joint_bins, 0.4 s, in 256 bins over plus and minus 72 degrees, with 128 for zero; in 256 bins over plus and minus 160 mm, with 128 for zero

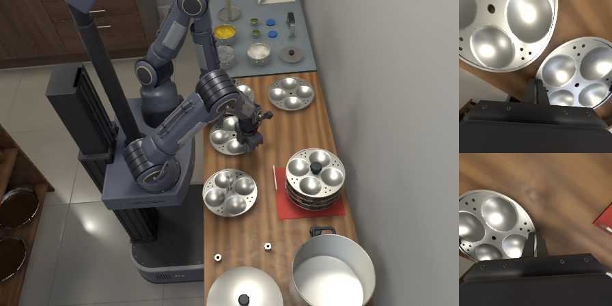R joints -25 53 2 109 -32 32 22, 382 0 25, -3 5 -100, 57 -82 -6, 5. L joints -30 40 -26 143 -27 1 70, 274 156 25, 3 -5 -100, 57 -82 6, 5. Torso joints 547. Base. Camera 364 -916 1276, -4 58 -81, 100 -4 -7

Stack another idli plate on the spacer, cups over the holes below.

129 109 132 134 135 140 128 0 125 98 141 127 126 162 130 0 128 128 128 128
